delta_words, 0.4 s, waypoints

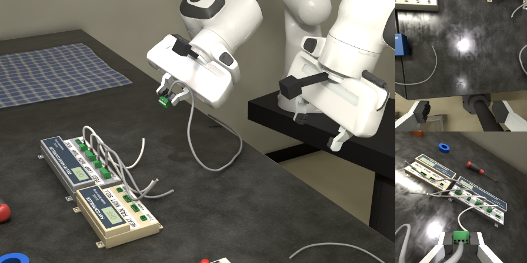R -68 442 1147, -66 54 -53, -74 -33 58, 19. L 194 413 901, -32 95 -4, -45 -11 89, 80. Camera 598, -1 42 91, 100 2 0

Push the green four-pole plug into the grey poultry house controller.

R left 81 down 39 away 55 tipnear 5 cw 14 tipright 12 close 19 L right 9 down 4 near 5 tipnear 8 cw 2 tipleft 1
